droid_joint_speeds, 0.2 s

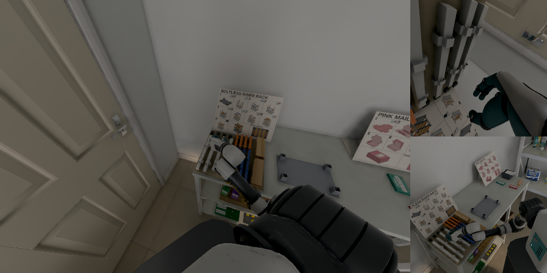R joints -11 23 112 -7 -40 -65, 468 -408 145, 62 -74 -27, 65 67 -35, 28, tips 15 25 124, 24 68 125, 6 69 125, -10 40 66, -22 39 59. Torso joints 457. Base. Camera 58 -48 712, 60 -37 -71, -53 -85 0

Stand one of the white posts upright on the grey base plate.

[0.30, -0.17, -0.02, 0.36, -0.47, 0.19, 0.79, 0.000, 0.006, -0.001, 0.000, 0.000, 0.000, 0.000, -0.006, -0.001, 0.000, 0.000, 0.000, 0.000, 0.000, 0.000, 0.000, 0.000, 0.000, 0.00]
